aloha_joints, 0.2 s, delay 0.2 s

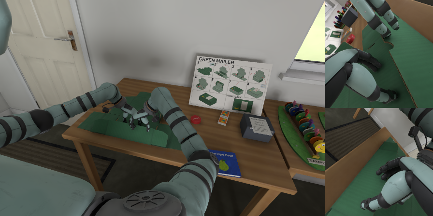R joints 64 30 -32 88 107 -103 -6, 536 -46 822, -1 -5 -100, 1 100 -5, 58, tips 13 4 105, 18 74 105, 2 75 105. L joints 69 25 -36 66 98 -85 -19, 608 27 774, 1 0 -100, -19 98 -1, 56, tips 14 -5 104, 17 -73 105, 4 -73 105. Torso joints 155. Base. Camera 42 -263 1323, 79 19 -58, 26 -97 3
[1.198, 0.434, -0.632, 1.153, 1.719, -1.476, -0.326, 0.69, 0.014, -0.005, 0.104, 0.017, -0.073, 0.105, 0.004, -0.073, 0.105, 1.114, 0.532, -0.558, 1.536, 1.875, -1.796, -0.100, 0.72, 0.013, 0.004, 0.105, 0.018, 0.074, 0.105, 0.002, 0.075, 0.105, 0.155, 0.000, 0.000, 0.000]

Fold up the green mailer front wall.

[1.189, 0.422, -0.631, 1.117, 1.708, -1.460, -0.362, 0.70, 0.013, -0.006, 0.104, 0.018, -0.073, 0.106, 0.004, -0.074, 0.105, 1.115, 0.487, -0.535, 1.446, 1.835, -1.795, -0.167, 0.73, 0.013, 0.004, 0.105, 0.017, 0.075, 0.105, 0.002, 0.074, 0.106, 0.154, 0.000, 0.000, 0.000]
